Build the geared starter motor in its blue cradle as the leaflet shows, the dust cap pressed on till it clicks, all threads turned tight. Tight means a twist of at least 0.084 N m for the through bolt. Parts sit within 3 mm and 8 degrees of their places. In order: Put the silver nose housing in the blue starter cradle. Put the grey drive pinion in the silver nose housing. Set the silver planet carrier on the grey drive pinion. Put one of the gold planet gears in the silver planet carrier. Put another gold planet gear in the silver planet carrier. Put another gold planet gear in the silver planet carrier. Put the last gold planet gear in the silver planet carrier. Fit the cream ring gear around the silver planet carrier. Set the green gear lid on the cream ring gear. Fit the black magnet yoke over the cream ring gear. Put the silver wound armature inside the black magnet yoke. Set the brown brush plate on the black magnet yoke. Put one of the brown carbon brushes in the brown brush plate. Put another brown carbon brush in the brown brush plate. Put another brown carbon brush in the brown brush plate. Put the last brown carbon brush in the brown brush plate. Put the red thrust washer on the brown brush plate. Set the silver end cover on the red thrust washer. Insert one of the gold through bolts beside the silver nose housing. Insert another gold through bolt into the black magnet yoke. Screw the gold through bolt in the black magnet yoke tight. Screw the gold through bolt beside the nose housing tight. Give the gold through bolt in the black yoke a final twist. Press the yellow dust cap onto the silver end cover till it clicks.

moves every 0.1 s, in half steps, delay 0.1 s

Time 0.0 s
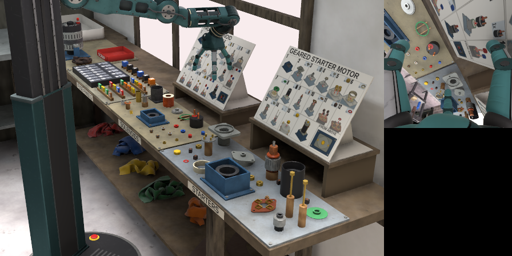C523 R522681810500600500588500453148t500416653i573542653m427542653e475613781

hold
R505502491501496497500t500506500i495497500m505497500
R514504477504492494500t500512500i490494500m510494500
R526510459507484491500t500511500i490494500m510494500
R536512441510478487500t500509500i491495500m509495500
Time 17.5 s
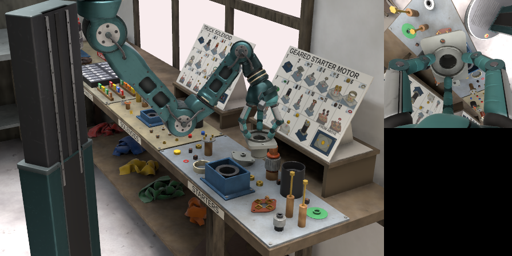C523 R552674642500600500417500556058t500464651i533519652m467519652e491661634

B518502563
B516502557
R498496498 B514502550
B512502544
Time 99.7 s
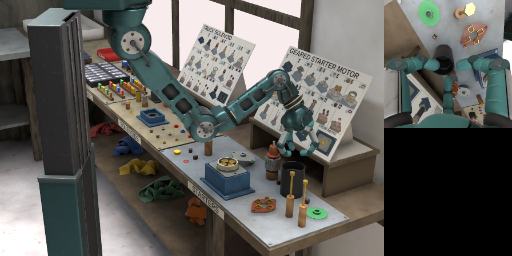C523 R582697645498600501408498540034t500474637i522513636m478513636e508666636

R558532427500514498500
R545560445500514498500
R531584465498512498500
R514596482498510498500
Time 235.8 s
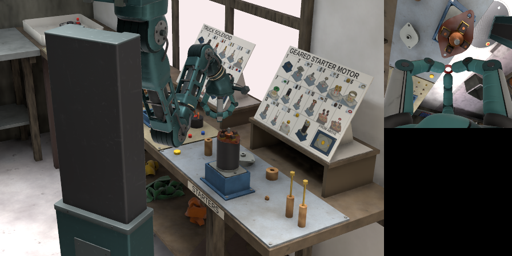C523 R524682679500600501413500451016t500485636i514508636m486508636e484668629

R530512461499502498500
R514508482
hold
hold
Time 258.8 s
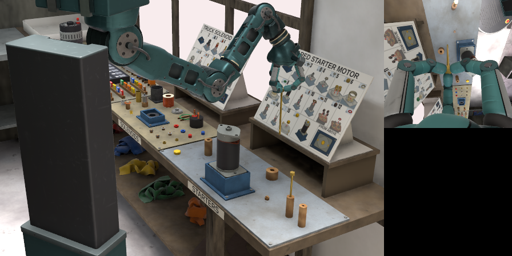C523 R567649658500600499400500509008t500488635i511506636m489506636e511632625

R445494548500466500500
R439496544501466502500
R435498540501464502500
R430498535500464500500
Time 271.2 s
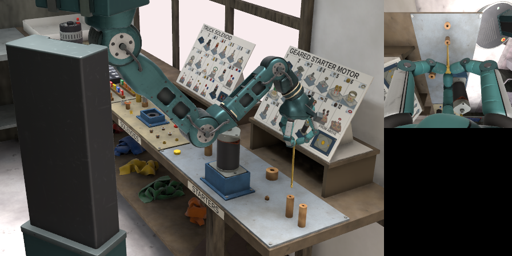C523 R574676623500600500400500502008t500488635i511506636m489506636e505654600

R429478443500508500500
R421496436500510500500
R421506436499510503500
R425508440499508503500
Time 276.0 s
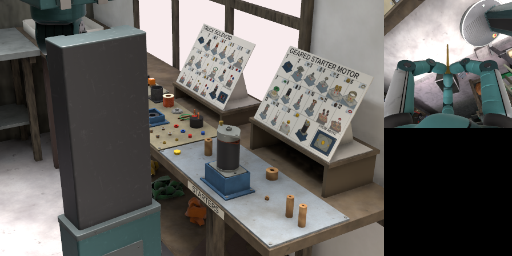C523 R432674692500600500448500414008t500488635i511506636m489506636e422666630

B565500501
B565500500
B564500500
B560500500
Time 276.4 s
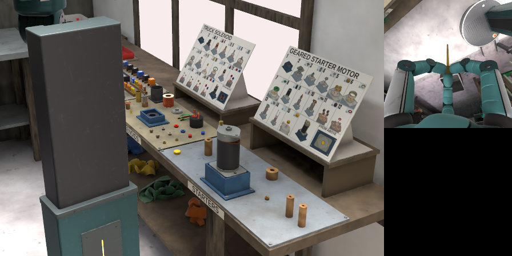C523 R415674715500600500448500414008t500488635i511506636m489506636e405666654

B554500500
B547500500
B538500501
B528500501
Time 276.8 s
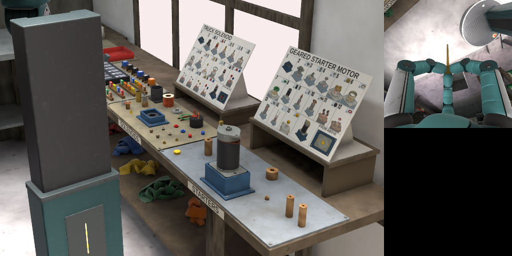C523 R401674734500600499448500414008t500488635i511506636m489506636e391666673

Rt500505498i491493493m509493493 B517500500
Ri491493493m509493493 B507500499
Ri491493492m509493492 B501500495
B499500488
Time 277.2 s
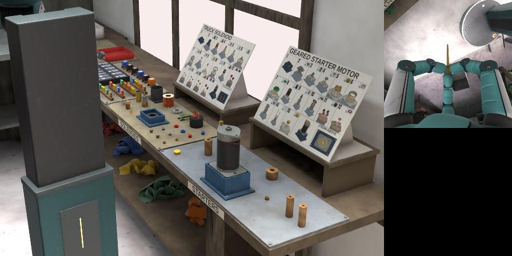C523 R398674739500600499448500414008t500488636i511506636m489506636e386666680

B499500479
Rt500505497i491493492m509493492 B500500470
R500502503i491493492m509493492 B501500462
Ri491493492m509493492 B501500455
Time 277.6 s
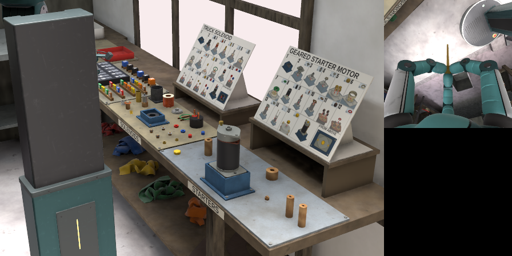C523 R406674738500600500442500418008t500488636i511506636m489506636e389666680

Ri491493492m509493492 B500500449
Ri491493492m509493492 B500500442
R502498497i491493492m509493492 B500500436
Ri491493492m509493492 B500500431
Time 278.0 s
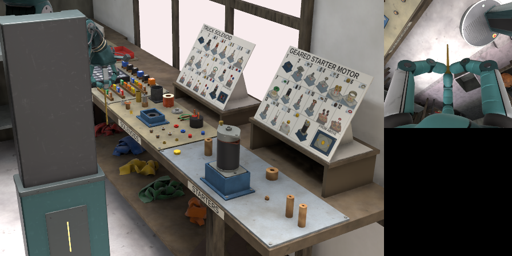C523 R424674734500600500430500429008t500488636i511506636m489506636e397666681

Ri491493492m509493492 B500500427
Ri491493492m509493492 B500500424
Ri491493492m509493492 B500500420
Ri491493492m509493492 B500500419
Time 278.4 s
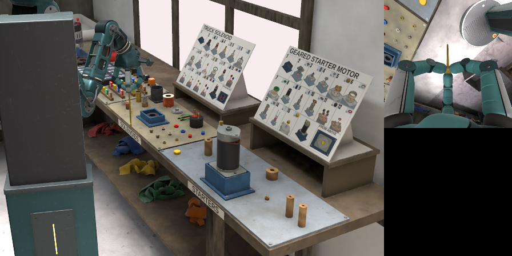C523 R447674725500600500415500447008t500488636i511506636m489506636e409666679

R502500498i491493492m509493492 B500500418
Ri491493492m509493492 B500500419
Ri491493492m509493492 B500500419
Ri491493492m509493492 B500500422
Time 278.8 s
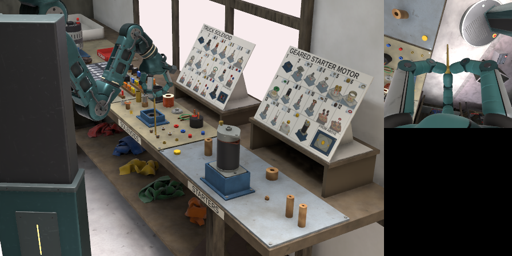C523 R470674709500600500405500469008t500488636i511506636m489506636e421666674

Ri491493492m509493492 B500500425
Ri491493492m509493492 B500500429
Ri491493492m509493492 B500500433
R498498500i491493492m509493492 B500500438
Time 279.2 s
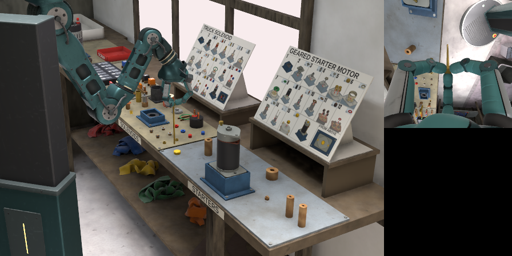C523 R486674690500600500400500491008t500488636i511506636m489506636e431666667

Ri491493492m509493492 B500500445
Ri491493493m509493493 B500500451
Ri491493493m509493493 B500500459
Ri491493492m509493492 B500500467
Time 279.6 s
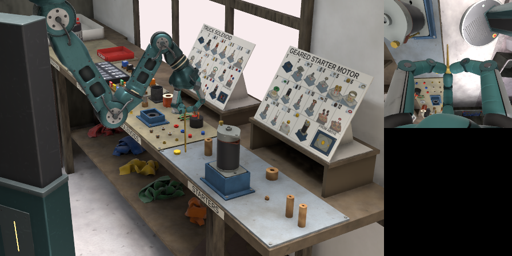C523 R495674674500600500400500508008t500488636i511506636m489506636e437666660

Ri491493492m509493492 B500500475
R499500503i491493492m509493492 B500500483
Ri491493492m509493492 B500500491
Ri491493492m509493492
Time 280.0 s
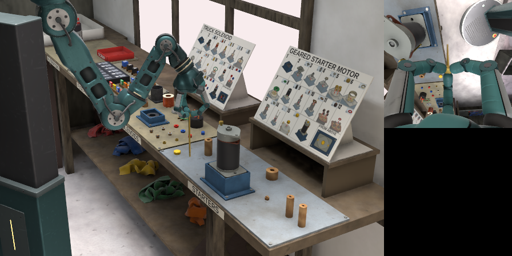C523 R498674668500600500401500515008t500488636i511506636m489506636e440666657

Ri491493493m509493493
Ri491493493m509493493
Ri491493492m509493492
Ri491493492m509493492
Ri491493492m509493492
Ri491493492m509493492
Ri491493492m509493492
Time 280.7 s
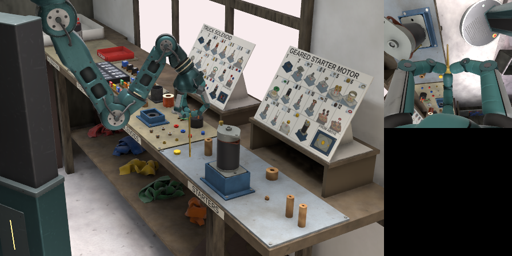C523 R498674668500600500401500515008t500488636i511506636m489506636e440666657

Ri491493493m509493493
Ri491493493m509493493
R503490496i491493492m509493492
R507474492500504500500i491493492m509493492
R523460479500508500500i491493492m509493492
R544454462500510500500i491493492m509493492
R559452453500514500500i491493492m509493492
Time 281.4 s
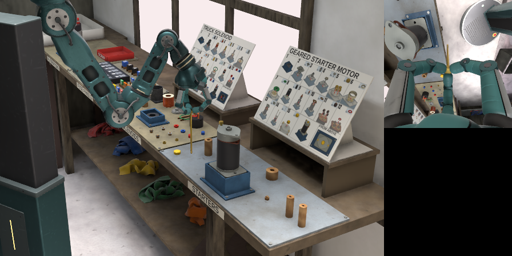C523 R500669665500600500402500518008t500488636i511506636m489506636e445663657

R569452450500518500500i491493492m509493492
R579452465500518500500i491493492m509493492
R584452489499518498500i491493492m509493492
R582454513499518498500i491493492m509493492
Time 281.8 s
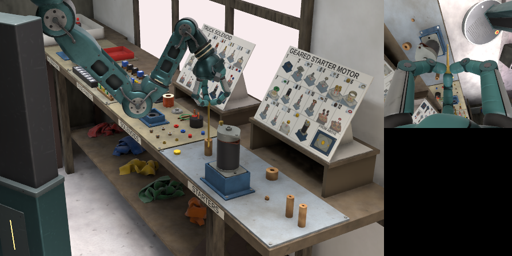C523 R515658656499600501405499530008t500488636i511506636m489506636e460653654

R576458527499516498500i491493493m509493493
R563464529499512498500i491493493m509493493
R546476522499508498500i491493492m509493492
R526486512i491493492m509493492
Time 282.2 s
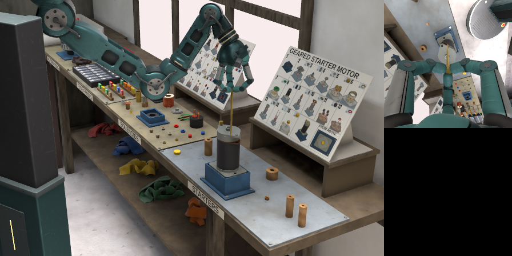C523 R532649660499600500409499541008t500488636i511506636m489506636e472640658

R509494504i491493492m509493492
Ri491493492m509493492
Ri491493492m509493492
Ri491493492m509493492
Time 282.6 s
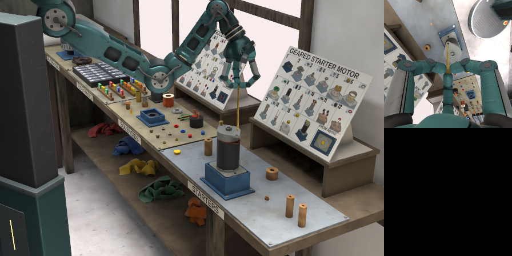C523 R536647661500600500409500542008t500488636i511506636m489506636e474637660

R500506500i491493492m509493492
R500516500501500502500i491492492m509493492
R498522501502500504500i491492492m509493492
R498520501i491492492m509493492
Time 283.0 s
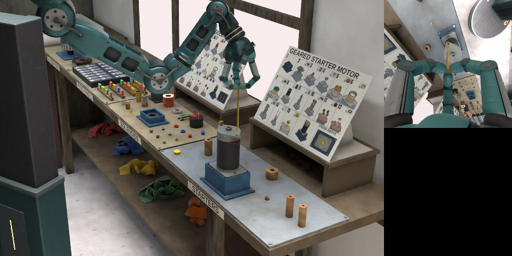C523 R536649662500600500409500542008t500488636i511506636m489506636e474638659

R500522500i491492492m509493492
R500528500i491492492m509493492
R500530500i491492492m509493492
R500524500i491492492m508493492
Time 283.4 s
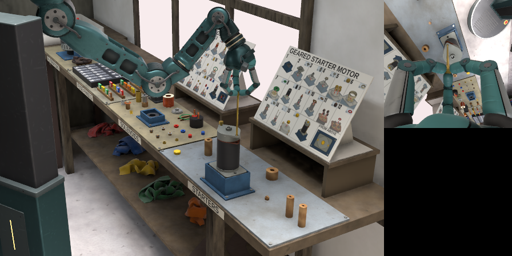C523 R536654662499600501409499542008t500488636i511506636m489506636e472640659

R500524500i491492492m508492492
R498530501i491492493m508492493
R498540501i491492493m508492493
R500550500i491492492m508492492
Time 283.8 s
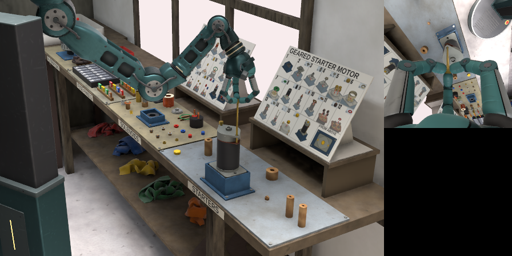C523 R536661662499600501409499542008t500488636i511506636m489506636e469644658

R500556500i491492492m508492493
R500556500i491492492m508492493
R500556500i491492492m508492493
R500556500i491492492m508492493
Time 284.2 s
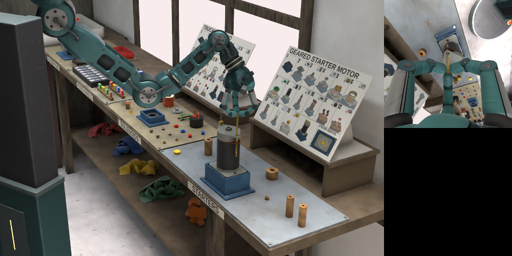C523 R536672662499600501409498542008t500488636i511506636m489506636e465648657

R500550500i492492492m508492493
R498540501i492492492m508492493
R500530500i492492492m508492493
R500522500i492492492m508492493
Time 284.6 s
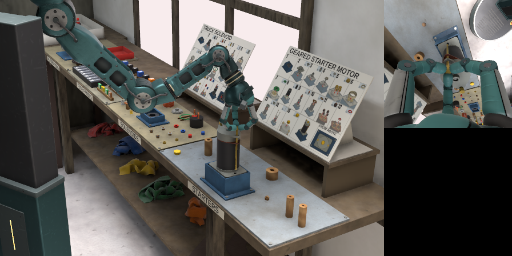C523 R536683662499600501409498542008t500488636i511506636m489506636e461652657

R500512500i492492492m508492493
Ri491492492m509492492
Ri491492492m509492492
Ri491492492m509492492
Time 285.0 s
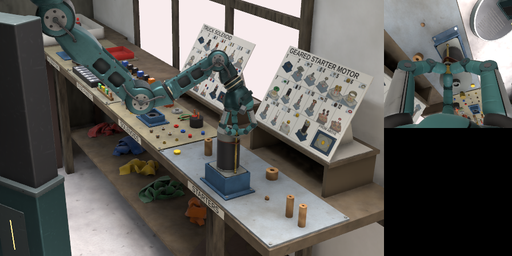C523 R535686662499600501409499542008t500488636i511506636m489506636e460653657

Ri491492492m509492492
R502500499500526500500t500504498i494494494m506494494
R502502499500568500500t500502499i495495496m505495496
R502502499498594501500i496496496m504495496
R502500499498600501500t500501499i497496497m503496497
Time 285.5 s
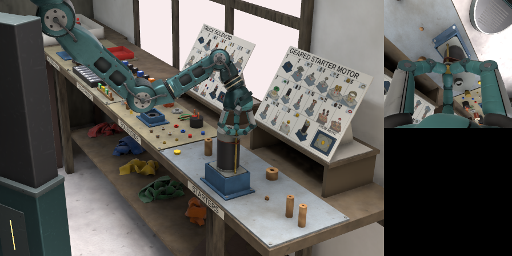C523 R535686662499600501422498562008t500488636i511506636m489506636e462651658

R502500499498602501500t500501500i498496498m502496498
R502500499498600501500t500501500i498497498m502497498
R502498499498574501500i498497498m502497498
R502496499500534500500i498497498m501497498
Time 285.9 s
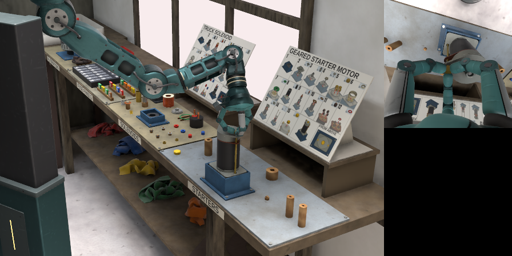C523 R535686662499600501487499599009t500487636i511507636m489506636e471641662

R502492499t500501499i498497498m501498499
R500488500i498497498m501498499
R500488500i498497498m501498500
R500490500i498499499
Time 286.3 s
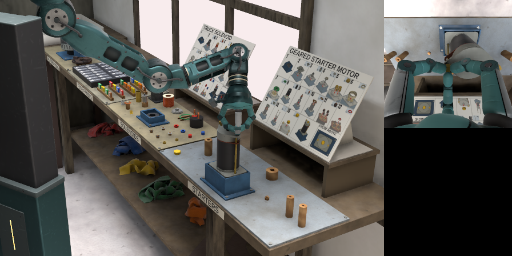C523 R536685662500600501502499600009t500488636i511507636m490506635e473638663

R500490500t500501500i499499500m501499500
R500492500t500500501i501501502m500500501
Rt500504501i497499502m503498501
hold
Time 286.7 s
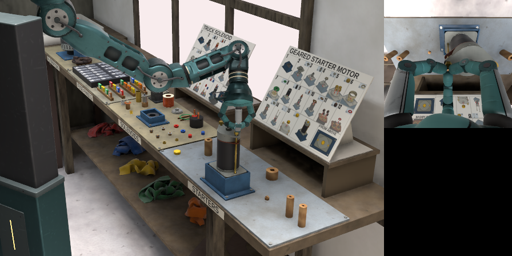C523 R536683662500600501501499600006t500488636i510505635m491505635e473637663

Rt500505500i496498500m504498500
R500500500500480500500t500497500i502501500m497502500
R500500500499440498500
R498502501499410498500
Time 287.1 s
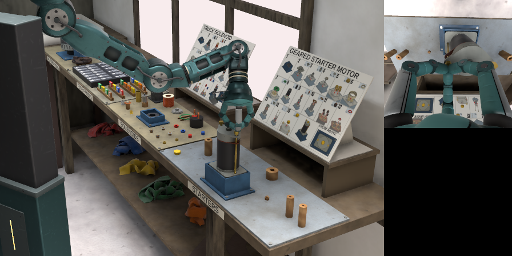C523 R536683662500600501496499600001t500491637i508505637m492504637e473638663

R497502499500400500500
R497500499500400500500
R499502498499398498500
R499502498499398498500
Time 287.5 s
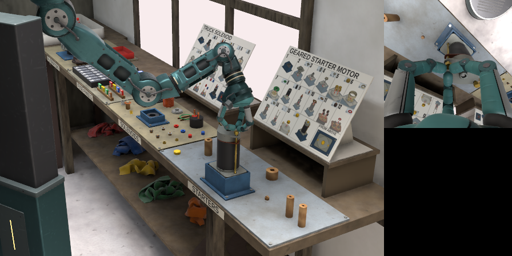C523 R536683662500600500431499572007t500488637i510506637m490506637e464649660

R499502498500400500500
R499500498500418500500
R499500498500458500500
R500500500
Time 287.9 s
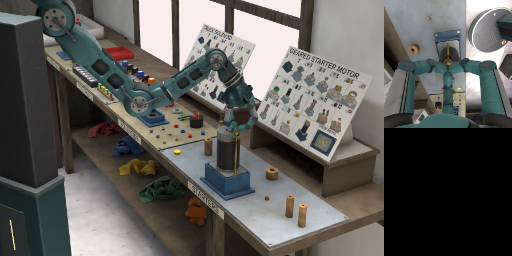C523 R536683662500600500400500509007t500488637i510506637m489506637e459654654

hold
hold
R500514500
R500524500500508500500
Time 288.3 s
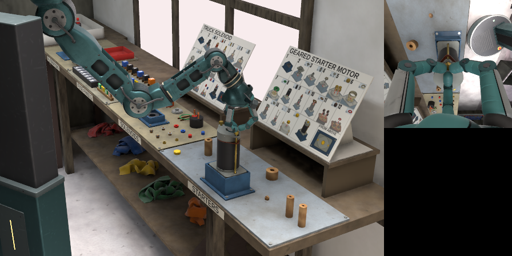C523 R536683662500600500400500504007t500488637i510506637m489506637e459654653

R497518499500550500500
R497514499501594502500
R501514502501614502500i502501502
R501514502498620501500i503502503m499500503
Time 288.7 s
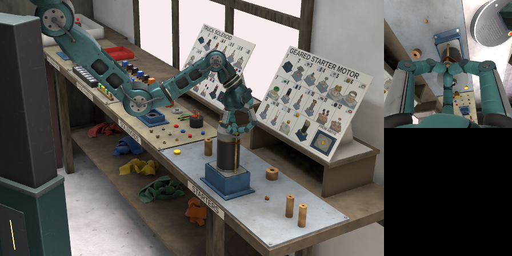C523 R535685661500600501408500539006t500488637i508505635m490506635e460653656

R501512502498620501500
R503510501499604503500t500501500
R502500499499520503500i504502504m498501504
R502490499498432501500t500501499i504502504
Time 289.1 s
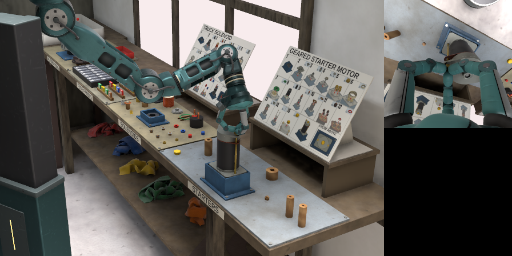C523 R535685662501600501468499595005t500488637i509505634m491505634e468644662

R497492499498392501500i503502504m497502504
R497498499497382499500i501500501m499501501
R497500499499382498500i499499499m500500499
R499502498500390500500t500499501i498499498m500500498
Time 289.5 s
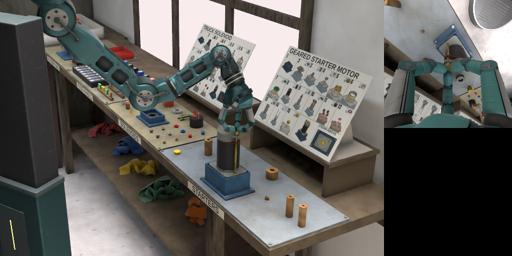C523 R536684662500600500416500554009t500489636i512507639m489506638e461652658

R502510499502432499500
R502520499502486499500m500500499
R500516500500546500500
R498514501499594503500
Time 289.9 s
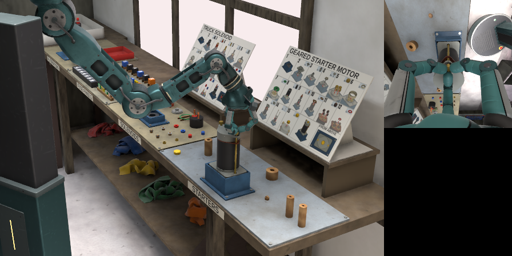C523 R536685662501600500400501506007t500489635i511506637m490506635e458655654

R498514501499616503500m499500502
R500514500499622503500t500498503m499501503
R500514500499622503500t500497502i498499499m498501502
R500510500498604501500t500500501i496498497m501499500
